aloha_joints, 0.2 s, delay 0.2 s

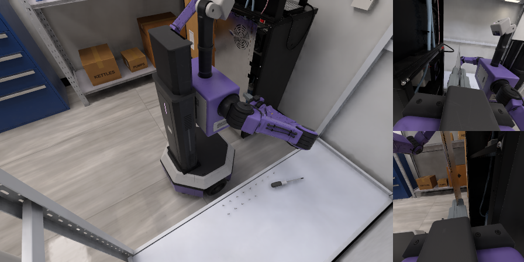R joints 73 49 72 113 34 -33 -140, 398 39 517, 2 100 -1, 100 -2 7, 2. L joints 92 89 122 86 38 -115 -22, 374 374 937, -2 -100 1, -100 2 -7, 6. Torso joints 319. Base. Camera -375 -651 1312, 32 57 -76, 85 -52 -3
[1.610, 1.554, 2.131, 1.509, 0.667, -1.999, -0.389, 0.07, 1.268, 0.860, 1.256, 1.979, 0.591, -0.574, -2.439, 0.02, 0.319, 0.000, 0.000, 0.000]

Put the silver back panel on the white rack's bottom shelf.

[1.611, 1.560, 2.133, 1.516, 0.666, -1.992, -0.391, 0.00, 1.261, 0.863, 1.264, 1.984, 0.595, -0.576, -2.449, 0.00, 0.320, -0.073, 0.002, -0.053]
